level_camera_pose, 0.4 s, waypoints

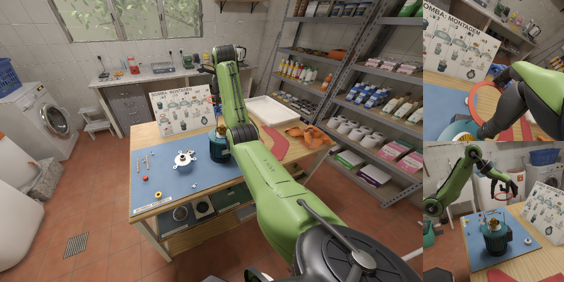R 24 296 654, 0 100 0, -3 0 100, 90, tips 15 -4 124, 24 101 125, 6 101 125, -10 41 61. Base. Head -27 41. Camera 640, 0 65 76, 100 0 0
R506574413500600500497500600090t500500500i500500500m500500500r500500500 B500500500 E500500

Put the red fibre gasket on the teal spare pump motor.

R511584405500600500509500600075t500504501i500498501m500498501
